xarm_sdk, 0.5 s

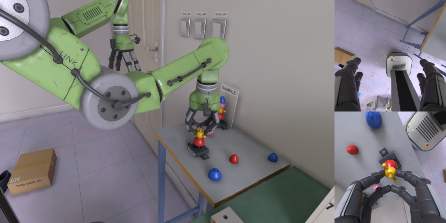R 457 -211 904, 10 8 -99, -64 77 0, 20, tips 18 -17 146, 18 19 146, -18 6 142, -18 -4 142. L 428 164 1029, 0 0 -100, 0 -100 0, 126, tips 18 74 147, 18 -74 147, -18 -74 147, -18 74 147. Base. Camera -18 -484 1243, 66 59 -46, 68 -74 2
right.set_servo_cartesian([457.3, -210.7, 904.4, -179.8, 7.6, -140.3])
right.set_gripper_position(132)
right.move_thumb(18.3, -16.9, 146.2)
right.move_index(18.4, 18.8, 146.3)
right.move_middle(-18.4, 5.9, 141.9)
right.move_ring(-18.4, -4.5, 141.7)
left.set_servo_cartesian([428.3, 164.3, 1028.8, -180.0, 0.1, 0.0])
left.set_gripper_position(850)
left.move_thumb(18.4, 74.0, 146.6)
left.move_index(18.4, -74.1, 146.5)
left.move_middle(-18.4, -74.1, 146.5)
left.move_ring(-18.4, 74.1, 146.5)
base.move(0.0, 0.0, 0.0)

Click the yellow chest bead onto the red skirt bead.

right.set_servo_cartesian([458.1, -210.0, 903.2, -179.9, 7.8, -140.4])
right.set_gripper_position(183)
right.move_thumb(18.4, -21.1, 146.8)
right.move_index(18.4, 22.9, 146.7)
right.move_middle(-18.4, 9.5, 141.9)
right.move_ring(-18.4, -8.3, 142.7)
left.set_servo_cartesian([428.5, 164.5, 1028.7, -180.0, 0.1, 0.0])
base.move(-0.2, 0.0, 0.0)
